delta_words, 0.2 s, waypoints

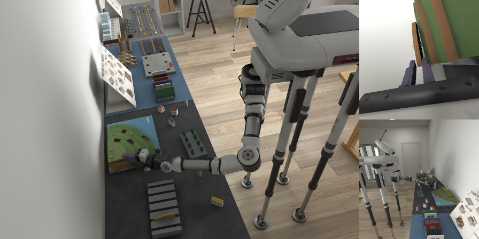R -343 1003 838, -95 7 29, 6 100 -2, 15. Base. Camera 1084, -5 68 73, 100 8 0

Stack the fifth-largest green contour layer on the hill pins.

R right 26 down 2 near 9 tipaway 0 open 1 B500500500
